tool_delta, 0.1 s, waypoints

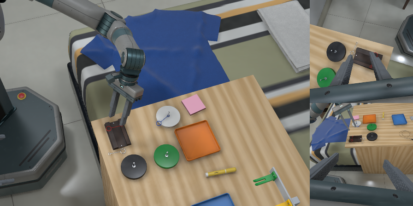R -383 1220 518, 66 65 39, 30 24 -92, 128. L -55 1404 775, -20 89 -41, -73 14 67, 48. Camera 1539, 5 86 51, 100 -6 0

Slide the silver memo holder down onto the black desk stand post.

R500500500500500500500 L521484548490493511492
